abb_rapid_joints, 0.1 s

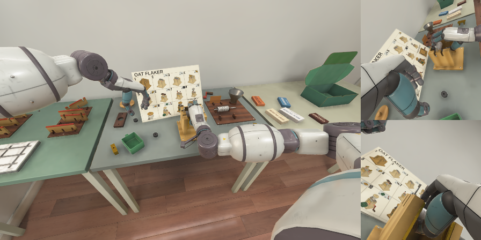R joints 53 69 -57 127 -38 -80 99, 682 -392 100, 74 -35 -57, 53 -21 82, 36, tips 21 30 153, 30 87 154, 6 87 154. L joints 122 25 -94 93 96 -51 -4, 741 -129 193, 0 1 -100, -33 95 1, 48, tips 21 -24 153, 30 -92 155, 6 -92 154. Torso joints 432. Base. Head -30 41. Camera 211 -43 565, 65 -38 -66, -51 -86 0
T_ROB_R: MoveAbsJ [53.1,68.7,-57.2,127.5,-38.3,-80.0,99.0], vmax, fine, tool0;
T_ROB_R: g_MoveTo 36.3;
T_ROB_R: Set_thumb [21.1,30.0,152.7];
T_ROB_R: Set_index [30.1,86.6,154.3];
T_ROB_R: Set_middle [5.7,86.8,153.8];
T_ROB_L: MoveAbsJ [121.7,24.8,-94.0,92.7,95.8,-50.9,-4.2], vmax, fine, tool0;
T_ROB_L: g_MoveTo 47.7;
T_ROB_L: Set_thumb [21.1,-23.7,153.4];
T_ROB_L: Set_index [29.6,-91.6,155.0];
T_ROB_L: Set_middle [6.1,-91.9,154.4];
Set_torso [431.5];
Set_base [0.0,0.0,0.0];
Set_head [-30.4,41.4];

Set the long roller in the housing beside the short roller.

T_ROB_R: MoveAbsJ [53.2,69.3,-57.4,128.9,-38.0,-81.0,98.6], vmax, fine, tool0;
T_ROB_R: g_MoveTo 36.7;
T_ROB_R: Set_thumb [21.2,28.9,152.6];
T_ROB_R: Set_index [30.1,87.7,154.5];
T_ROB_R: Set_middle [5.7,86.5,153.8];
T_ROB_L: g_MoveTo 47.6;
T_ROB_L: Set_thumb [20.9,-23.7,153.4];
T_ROB_L: Set_index [29.6,-91.9,154.7];
T_ROB_L: Set_middle [6.0,-91.1,154.0];
